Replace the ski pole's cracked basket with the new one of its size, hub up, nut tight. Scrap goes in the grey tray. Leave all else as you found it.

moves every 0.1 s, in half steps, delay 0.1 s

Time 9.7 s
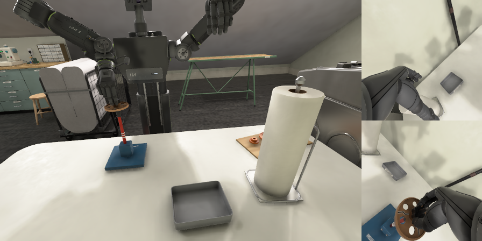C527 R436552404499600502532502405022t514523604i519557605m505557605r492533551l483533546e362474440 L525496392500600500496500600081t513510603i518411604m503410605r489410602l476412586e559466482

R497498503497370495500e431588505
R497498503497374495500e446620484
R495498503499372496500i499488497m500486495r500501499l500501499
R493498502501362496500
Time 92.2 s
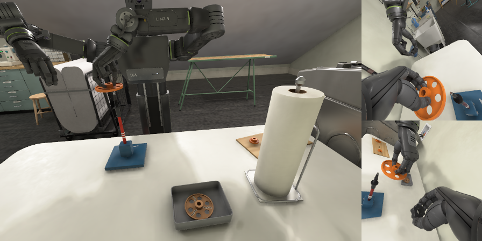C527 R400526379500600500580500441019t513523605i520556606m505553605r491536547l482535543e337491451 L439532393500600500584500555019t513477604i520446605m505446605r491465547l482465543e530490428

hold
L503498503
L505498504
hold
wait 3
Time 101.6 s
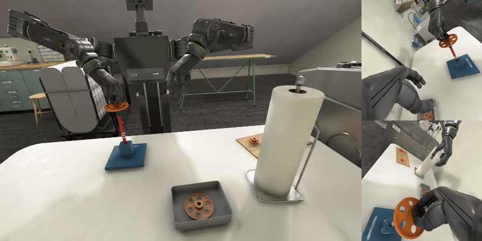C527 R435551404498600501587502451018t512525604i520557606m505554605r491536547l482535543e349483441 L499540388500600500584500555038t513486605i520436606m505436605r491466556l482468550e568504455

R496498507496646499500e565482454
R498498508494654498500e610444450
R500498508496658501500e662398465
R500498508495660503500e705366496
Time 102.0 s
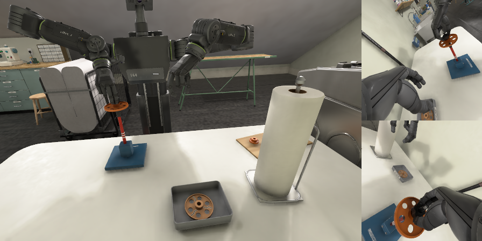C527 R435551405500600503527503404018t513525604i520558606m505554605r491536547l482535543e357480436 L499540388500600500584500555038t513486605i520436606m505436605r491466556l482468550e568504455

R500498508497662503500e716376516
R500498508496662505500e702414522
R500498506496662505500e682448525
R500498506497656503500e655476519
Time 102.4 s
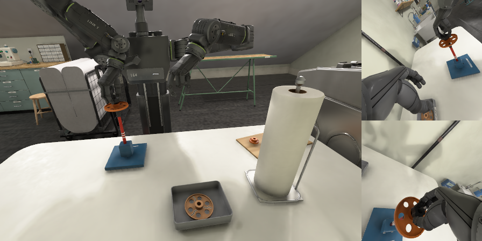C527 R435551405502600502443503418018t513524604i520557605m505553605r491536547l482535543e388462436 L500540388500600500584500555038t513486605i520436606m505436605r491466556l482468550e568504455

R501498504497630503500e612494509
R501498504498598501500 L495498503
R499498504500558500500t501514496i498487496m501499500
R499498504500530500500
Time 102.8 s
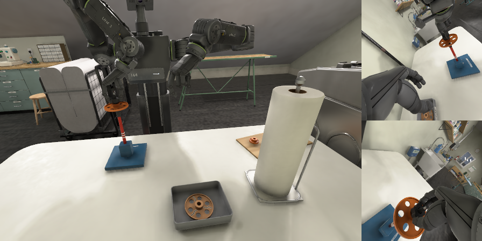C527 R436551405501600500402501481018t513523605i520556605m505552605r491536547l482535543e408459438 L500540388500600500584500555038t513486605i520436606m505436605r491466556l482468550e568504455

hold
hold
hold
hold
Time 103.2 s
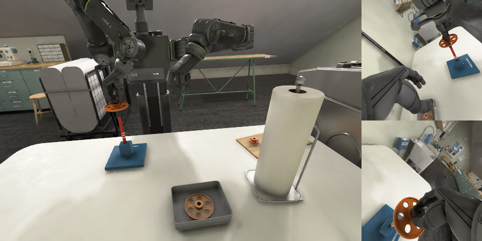C527 R436551406501600500400501494018t513523605i521556605m506552605r491536547l482535543e410460437 L499540388500600500584500555038t513486605i520436606m505436605r491466556l482468550e568504455

R498498501500494500500t501507499i498494499m500499500
R496496499500492500500t500499500i500499500m500499500
R497496497500490500500i500501500m500501500
R497496497500486500500t500499500i500502500m500502500
R497496495500468500500t500499500i500502500m500503500
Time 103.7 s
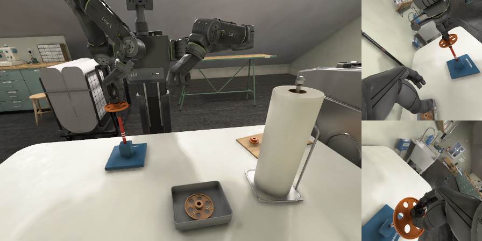C527 R436551405500600500400500491021t513521605i521557606m505552606r491536547l482535543e409460437 L499540388500600500584500555038t513486605i520436606m505436605r491466556l482468550e568504455

R497496497500442500500t500498500i500503500m500504500
R497498497500406500500t501492499i500508499m501512499r500499503l500500502e466476524
R498498499500374500500t501491499i499506500m501513499l500499503e432480518
R499498502500352500500t501493499i499504500m500512499r500498506l500498505e384502500
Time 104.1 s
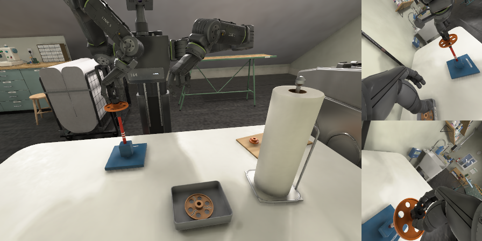C527 R436550405500600500406500465028t512518605i521561606m505558606r492536547l482535543e407458439 L499540388500600500584500555038t513486605i520436606m505436605r491466556l482468550e568504455

R499498504501344498500t500498500m500503500e351520491
R500498506499340498500m499498501r500500503l500500503e321552485
R500498506499340498500t500502501r500500502l501500501e295594481
R500498506499340498500m500498500r500500502l501500501e291624490
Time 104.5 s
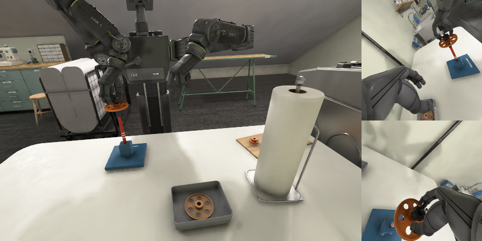C527 R436550404500600502463502407041t513512604i520565606m506567605r492534553l482533548e386459439 L499540388500600500584500555038t513486605i520436606m505436605r491466556l482468550e568504455

R497498503497342497500t500501500l500500501e314628510
R494498500497350497500l500500501
R494498500497358497500r500500501l500500501
R498498499497366495500e430584511
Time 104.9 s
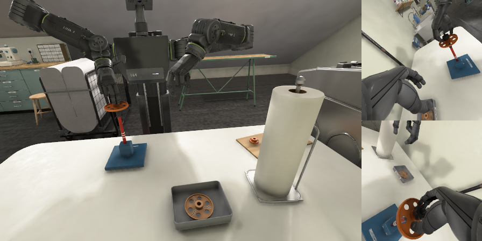C527 R436550405498600503548503412038t513514605i520565606m506565605r492534555l482533549e357477439 L499540388500600500584500555038t513486605i520436606m505436605r491466556l482468550e568504455

R501496496497370495500e445612489
R501496496500372494500
R497498497501362496500
R498498501502352494500
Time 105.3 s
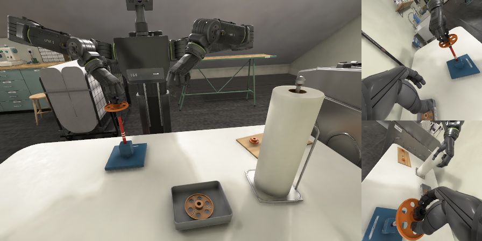C527 R436550405497600500594503467039t513514604i520565606m506565605r492534555l482533550e347491438 L499540388500600500584500555038t513486605i520436606m505436605r491466556l482468550e568504455

R501498504504344495500e559556432
R505496505504342495500e583534426
R505496505504350495500e600490433
R505498505505366497500e612434451
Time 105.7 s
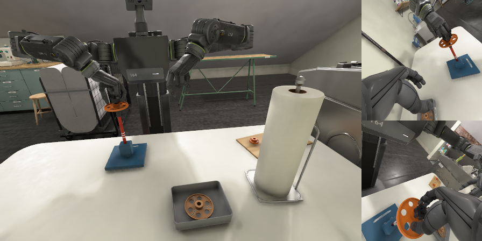C527 R435550404497600499588503548039t513514604i520565606m506565605r492534555l482533550e354501429 L499540388500600500584500555038t513486605i520436606m505436605r491466556l482468550e568504455

R503496505502408499500e591422472
hold
R498496501
hold
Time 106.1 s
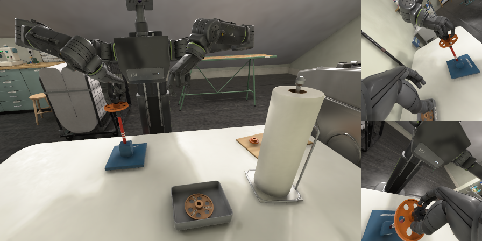C527 R436550405500600499546501589039t513514604i520565606m506565605r492534555l482533550e368492423 L500540388500600500584500555038t513486605i520436606m505436605r491466556l482468550e568504455

hold
hold
R499498502500502500500t500505500i500494500m500495500
R501498504500506500500
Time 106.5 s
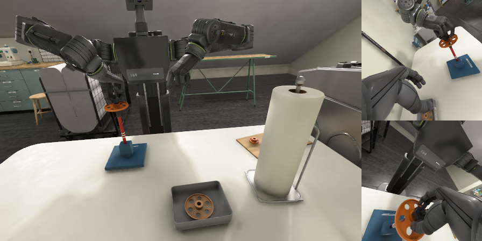C527 R436550405500600499544501590039t513514604i520565606m506565605r492534555l482533550e369491423 L499540388500600500584500555038t513486605i520436606m505436605r491466556l482468550e568504455

R499498504500508500500t500505500i500494500m500495500
R499500504500510500500t500504500i500494500m500495500
R499500502500510500500t500499500i500494500m500495500e499496502
R499500502500510500500i500494500m500498500e499496502
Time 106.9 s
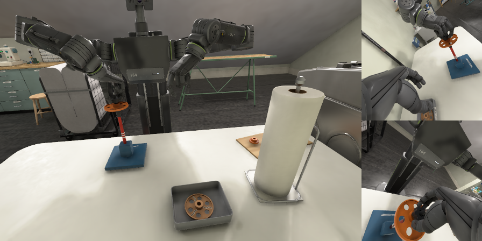C527 R436550405499600500548501588029t512518605i520558606m506559605r492534555l482533550e368491423 L499540388500600500584500555038t513486605i520436606m505436605r491466556l482468550e568504455

R499498502500508500500i500494500m500501500e497496503
R498498501500512500500i500493500e493498504
R498500501500534500500t500504499i499497499m500498499
R498500501500560500500t501509499i499495498m500495499r500500499l500500499
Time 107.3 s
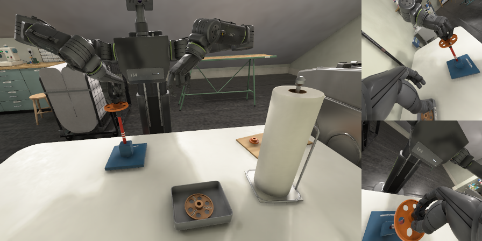C527 R436550405499600500552501585028t512516605i521553606m506559605r492534555l482533550e367490424 L499540388500600500584500555038t513486605i520436606m505436605r491466556l482468550e568504455

R498500501500598500500t501514497i498493497m499493498r500500497l501500498e429514538
R498500501498628499500t502515497i498491497m499493498
R498498499499648498500t501512497m500493498l501500498
R499498498499652498500t500511498i498490497m500491498r500500498l500500498e438458572
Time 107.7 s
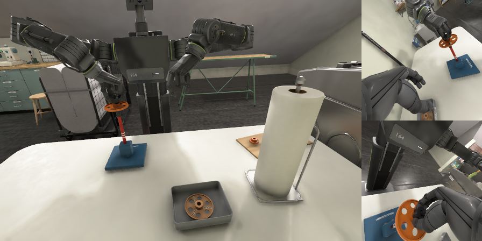C527 R436550405498600500585502553019t513523604i521552605m505557605r492534553l482533548e358491429 L499540388500600500584500555038t513486605i520436606m505436605r491466556l482468550e568504455

R499498498499638496500t500509498m500490497r500500498
R499498498500620494500r500500498l500500498
R498498499497606495500r500500498
R496498501499598498500t498510497r500500498l501501498e574374546
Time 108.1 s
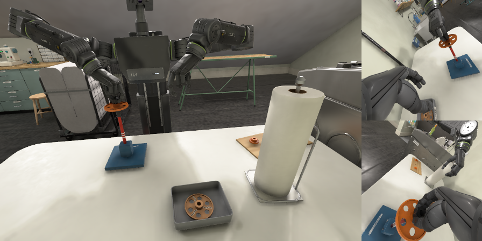C527 R436550405498600501597502478018t514523604i521551606m505556605r492534551l482533546e352481440 L500540388500600500584500555038t513486605i520436606m505436605r491466556l482468550e568504455

R493498502501590498500e554420528
R493498502501586498500r500501498l500501498e518482501
R494498500498588499500e494526476
R492498500496608499500e502552449
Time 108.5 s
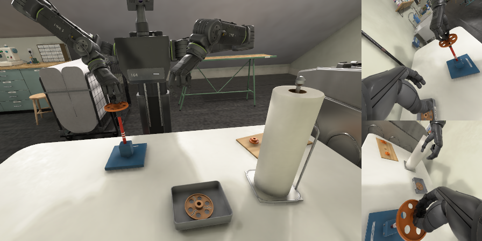C527 R437550405499600502574502432018t512523604i521551606m505556605r492534549l482534544e360467445 L500540388500600500584500555038t513486605i520436606m505436605r491466556l482468550e568504454

R492498500496632501500e541536435
R492498500496650499500r500501499l500501499e598494441
R493498502498656501500e652444464
R493500504498660501500e692412498
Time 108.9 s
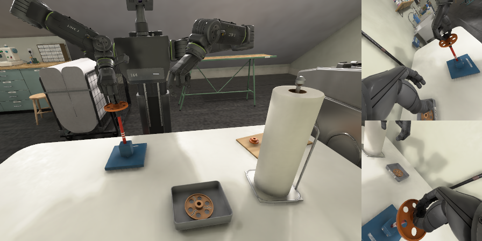C527 R437550405500600502516502401018t513523604i521551606m506557605r492535548l482534543e365472437 L500540388500600500584500555038t513486605i520436606m505436605r491466556l482468550e568504455

R491498504497662503500i498492497e692424511
R490498506496662505500e677452515
R491498508498660506500e659474518
R493498509499642504500e625492513
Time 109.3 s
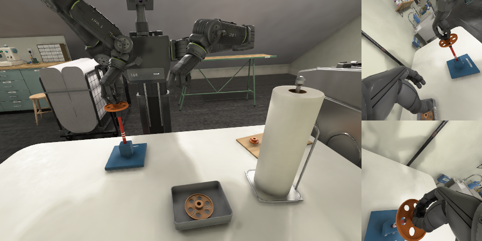C527 R437551404502600501434502425018t514523604i521551605m506555605r492536547l482535542e393460437 L500540388500600501584500555038t513486605i520436606m505436605r491466556l482468550e568504455

R495498509499620502500e587506500
R497498510499580502500e548512493
R497498510499544502500t496512497r499501500
hold
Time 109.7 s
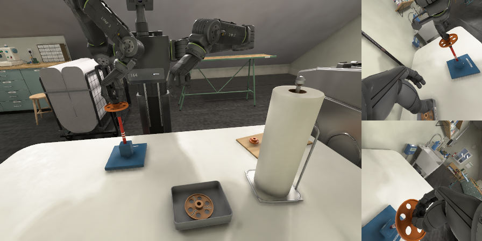C527 R436551404501600500401501486018t515522604i521550605m505555605r492536547l482535542e409459438 L499540388500600500584500555038t513486605i520436606m505436605r491466556l482468550e568503455

hold
hold
hold
R497498510502498501500t498506498i499496499m500496498
R497498510502494501500t500501500i500499500m500499500
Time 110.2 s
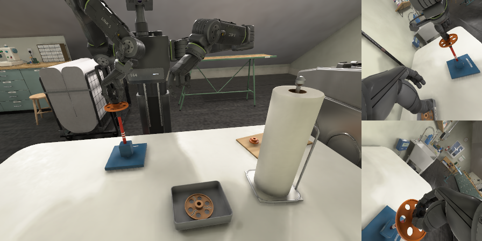C527 R436551404500600499400500494018t514522604i521550605m505555605r491536547l482535542e410460438 L499540388500600500584500555038t513486605i520436606m505436605r491466556l482468550e568504455

R497496510502492501500t500499500i500501500m500501500
R497496510500486500500t499498500i500502500m500501500
R498498508500468500500t498498500i499502500m500502500
R496498507500442500500t498497500i499502500m500503500
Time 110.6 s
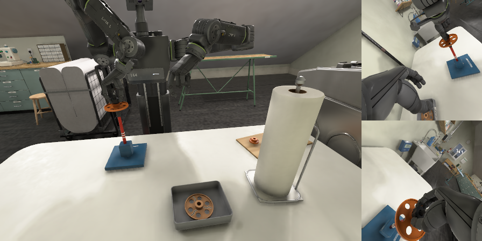C527 R436550404501600500401501488023t516520604i522553606m506557605r491536547l482535542e409459438 L500540388500600500584500555038t513486605i520436606m505436605r491466556l482468550e568504455

R496498505500406500500t498492500i500511499m500508500r500500501l500499501
R496498505502374501500t497491500i500514499m500508500r500498505l500498504e427488508
R497498503502352501500i498512499m500505500r500499503l500499503e381508493
R499498502500344500500t499499500i498504500r500498505l501499505
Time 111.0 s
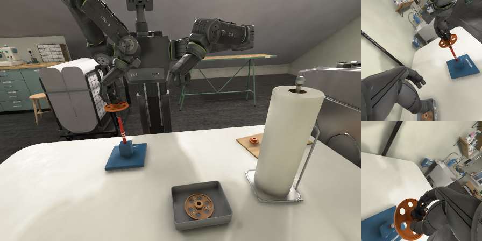C527 R436550405501600501420501440040t513512604i522564605m506564605r491535550l482534545e404457440 L500540388500600500584500555038t513486605i520436606m505436605r491466556l482468550e568504455

R501500502498340499500t500503500i498499500r500499504e322556483
R501500504499340498500t500504500l501499503e297594482
R498498506499340498500e293624491
R495498503497342497500r500500501l500500501e312628511
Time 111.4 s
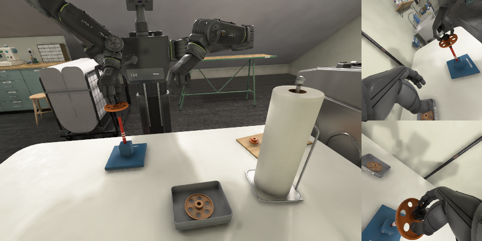C527 R437551405500600503496503400039t513513604i520565605m506565605r491534554l482533549e378463437 L499540388500600500584500555038t513486605i520436606m505436605r491466556l482468550e568504455

R494498500497348497500r500500501l500500501e350620522
R496498501497356497500
R499498498497364497500e426592510
R501496496495368495500e453606491
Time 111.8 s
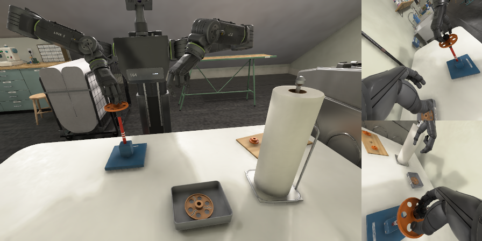C527 R436551405498600503572503430039t513514604i520565605m506565605r491534555l482533550e352481439 L499540388500600500584500555038t513486605i520436606m505436605r491466556l482468550e568504455

R499498496497368495500
R496498499499360496500
R498498501501350496500
R501496502504342495500
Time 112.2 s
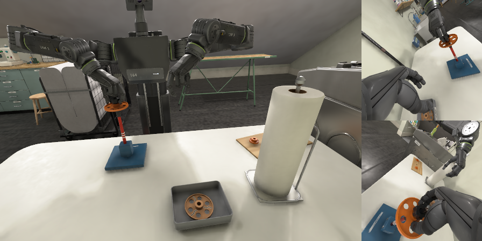C527 R435551404497600499600503497039t513514604i520565605m506565605r491534555l482533550e347496437 L499540388500600500584500555038t513486605i520436606m505436605r491466556l482468550e568504455

R503496503505342495500e588528425
R505496505505350495500e602478435
R505498505505370497500e613418455
R503496505502414499500e590412476
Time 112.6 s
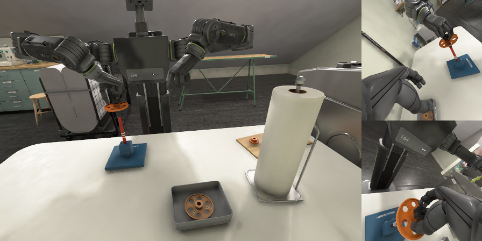C527 R436551404499600499568501573039t513514604i520565605m506565605r491534555l482533550e358502426 L499540388500600500584500555038t513486605i520436606m505436605r491466556l482468550e568504455

hold
R498496501500482500500
R496498501500494500500
hold
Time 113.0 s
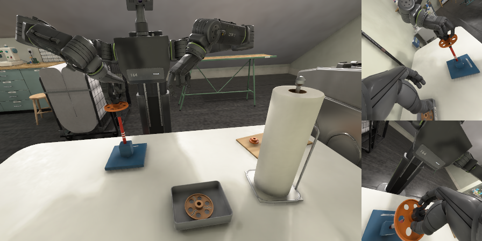C527 R436550405500600500545500589039t513514604i520565605m506565605r491534555l482533550e369491423 L499540388500600500584500555038t513486605i520436606m505436605r491466556l482468550e568504455

hold
Rm500499500
R499498502500504500500t500505500i500495500m500495500
R499498502500506500500
R499498502500508500500m500495500
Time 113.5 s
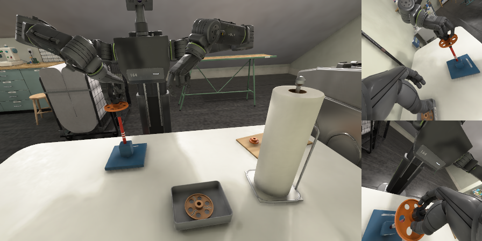C527 R436550405500600500545500589037t513515604i520564605m506564605r491534555l482533550e369491423 L499540388500600500584500555038t513486605i520436606m505436605r491466556l482468550e568504455

R499500502500508500500t500504500i500496500m500495500
R499500502500510500500t500504500i500496500m500495500
R499498502500510500500m500495500
R499498504500510500500t500501500i500501500m500499499
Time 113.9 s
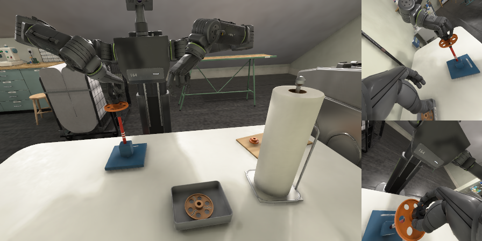C527 R436550405500600500549500587026t513519604i520559605m506557606r491534555l482533550e368491424 L499540388500600500584500555038t513486605i520436606m505436605r491466556l482468550e568504455

R498498501500514500500t500506498i500498499m499496498r500500499
R498500501500534500500t501512497i499495499m499494497r500500497l501500498
R498500501498560499500t501515496i499493499m499492497
R499500502498596499500t501512497e428510540
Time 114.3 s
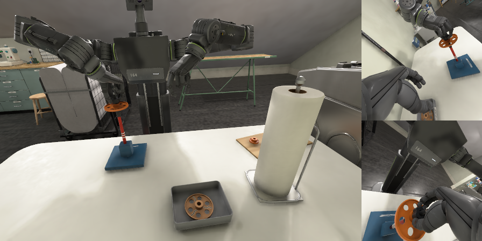C527 R436550405499600500556500583024t513521604i520558605m505557605r491534554l482533550e366491425 L499540388500600500584500555038t513486605i520436606m505436605r491466556l482468550e568504455

R498498501498628499500t500512497m500491497r500500498l501500498
R498498499500648500500i499493498r500500498
R498498499501654498500r500500498l500500498e440458570
R498498499499640496500r500500498l500500498
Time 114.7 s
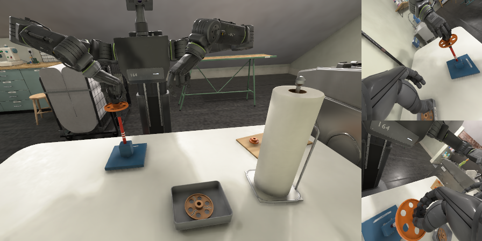C527 R436551405497600500594503534022t513523604i520558605m506557605r491534552l483533547e355490432 L499540388500600500584500555038t513486605i520436606m505436605r491466556l482468550e568504455

R500498500498622493500
R498498499497608495500m499490497r500501498l500500498
R496498501499598496500e573374544
R495498503501590498500e551424525
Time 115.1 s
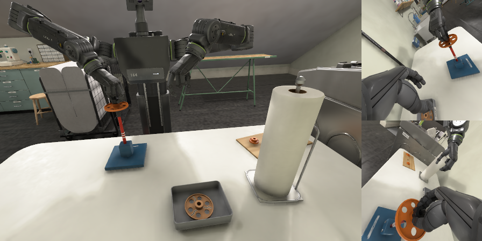C527 R436551405499600500593501463022t515523604i520558605m506557605r492534550l482533545e354476442 L499540388500600500584500555038t513486605i520436606m505436605r491466556l482468550e568504455

R495500503501586498500t497511497r500501498l500501499e517486499
R496500501498590499500e495530474
R494498500498610499500e505554447
R494498500498634499500
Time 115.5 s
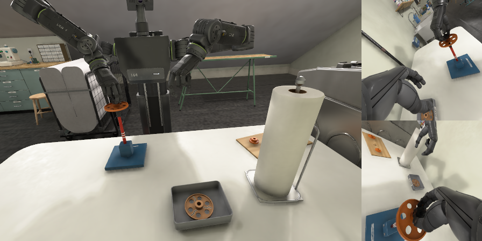C527 R437551405499600502564502423022t513523604i519558605m505557605r492535548l482533543e359469443 L500540388500600500584500555038t513486605i520436606m505436605r491466556l482468550e568504455

R494498500498650499500e602488442
R495500503498658501500e660434471
R495498505497660503500e694412499
R493498504496662505500e688430510
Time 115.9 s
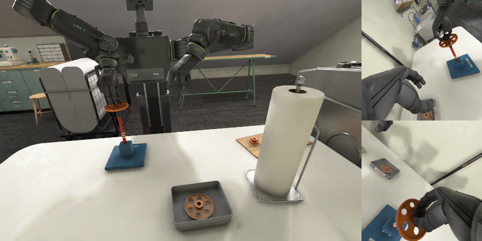C527 R437551404501600503492503400022t514523604i520558605m505557605r492535547l482534543e372469435 L500540388500600500584500555038t513486605i520436606m505436605r491466556l482468550e568504455

R492498506496662505500e671458511
R492498506497658503500e653476517
R494498507499640504500e620492509
R496498507499616502500e584508499
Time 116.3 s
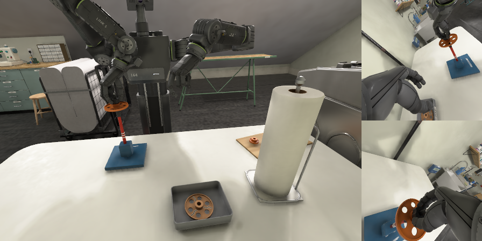C527 R436551404501600501418502443022t514522604i520557605m505556605r492535547l482534543e399459437 L500540388500600501584500555038t513486605i520436606m505436605r491466556l482468550e568504455

R498498508499576502500t497513496i500495499m500493497r500501499l500501500
R498498508499542502500
hold
hold
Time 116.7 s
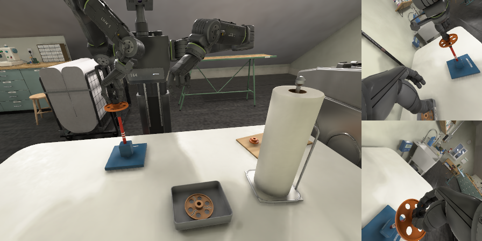C527 R436551404501600500400501491022t514522604i520556605m506556605r492536547l482534543e409460437 L499540388500600500584500555038t513486605i520436606m505436605r491466556l482468550e568504455

hold
hold
R498498508502496501500t499506499i499498500m499496499
R498498508502494501500t501500500i500499500m500499500
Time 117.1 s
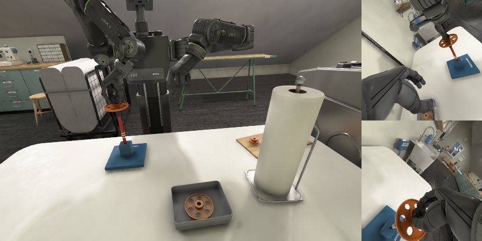C527 R436551404500600499400500494022t514522604i521556605m506556605r492536547l482535543e410460437 L499540388500600500584500555038t513486605i520436606m505436605r491466556l482468550e568504455

R498498508500492500500t500499500i500501500m500501500
R498500506500488500500t499498500i500501500m500502500
R496500505500468500500t499498500i500502500m500502500
R497500503500442500500t498497500i500503500m500503500
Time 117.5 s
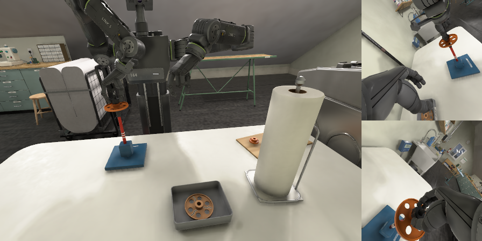C527 R436551404500600499401500488026t515520604i521559605m506558606r492536547l482535543e410460438 L499540388500600500584500555038t513486605i520436606m505436605r491466556l482468550e568504455

R497498503500406500500t498494500i499506500m500507500r500499503l500500502
R497498503500374500500t497494500l500499503e430482513
R497498503502354501500t498495500m499504500r500498506l501499505e386502499
R499498504500344500500t499499500i500501500r500499503l501499504e353520491
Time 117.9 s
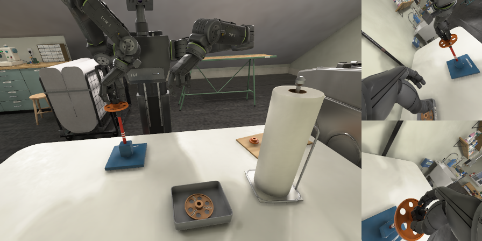C527 R436551404500600500420500440038t513514604i520564605m506565606r492535549l481534545e404457440 L500540388500600500584500555038t513486605i520436606m505436605r491466556l482468550e568504455

R499500504501342498500t500501500l500500502e321554485
R501500504499340498500r500500502l500500501e295596481
R499500504499340498500l500500501e293626491
R497498503497342497500l501499502e312632509
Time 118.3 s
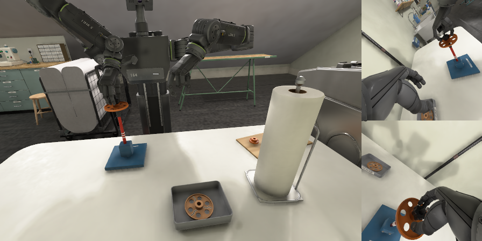C527 R437551405500600502497502400039t512514604i520565605m505565606r492534553l482533548e378463438 L499540388500600500584500555038t513486605i520436606m505436605r491466556l482468550e568504455

R494498500497350497500r500500502l500500501e350620522
R494498500497358497500l500500501
R497498497497364497500e428592511
R499496496497370495500e453606491
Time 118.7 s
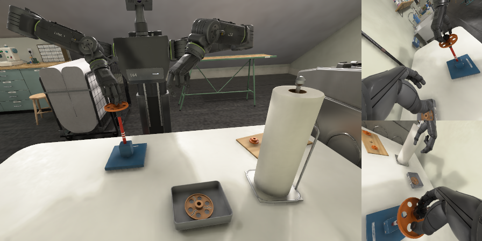C527 R436551405498600502572503431039t512514604i520565605m505565606r492534555l482533550e352482439 L499540388500600500584500555038t513486605i520436606m505436605r491466556l482468550e568504455

R499496496499370496500
R497498497501362496500
R498498499504350495500
R503498503505342495500
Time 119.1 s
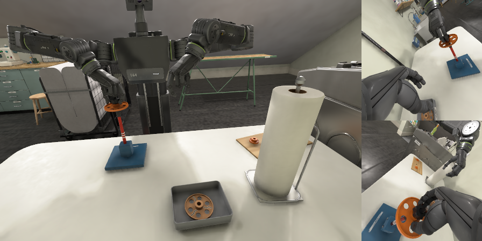C527 R435551404496600499600504497039t512514604i520565605m505565606r492534555l482533550e347496437 L499540388500600500584500555038t513486605i520436606m505436605r491466556l482468550e568504455

R505496505505344495500e585530427
R505496505505362495500e591498436
R503496505505390497500e588458454
R503496505502430499500e563452474
